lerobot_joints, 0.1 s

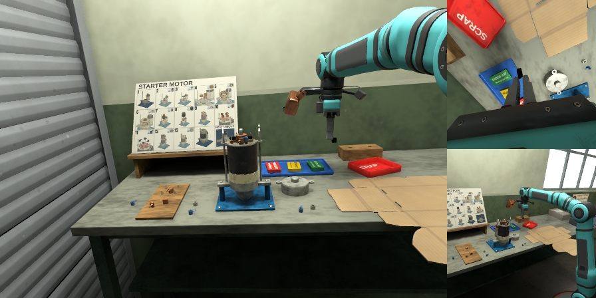R joints 24 13 82 0 85 -74, 734 -292 155, 0 1 -100, -77 64 0, 8. Camera 61 352 385, 90 -35 -28, -38 -92 -8
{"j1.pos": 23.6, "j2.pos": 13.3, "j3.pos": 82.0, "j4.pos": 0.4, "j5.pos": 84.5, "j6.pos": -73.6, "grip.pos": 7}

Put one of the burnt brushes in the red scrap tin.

{"j1.pos": 28.4, "j2.pos": 15.9, "j3.pos": 82.4, "j4.pos": 0.4, "j5.pos": 81.8, "j6.pos": -95.5, "grip.pos": 0}
